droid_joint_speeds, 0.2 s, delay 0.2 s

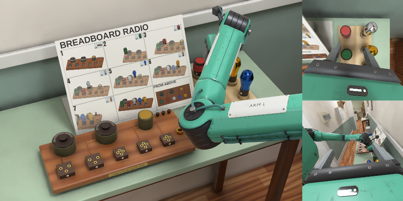R joints 27 37 8 119 -60 79 -29, 480 -226 461, 9 99 -7, 99 -9 -9, 110. L joints 56 28 -63 96 -135 77 33, 678 82 148, 44 -20 -87, -43 -90 -1, 66. Torso joints 726. Camera -190 1024 1082, 59 -45 -67, -60 -80 1

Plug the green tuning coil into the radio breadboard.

[0.00, 0.00, 0.00, 0.00, 0.00, 0.00, 0.00, 0.00, -0.19, 0.31, 0.05, 0.09, 0.32, -0.71, -0.77, 0.40, 0.000]
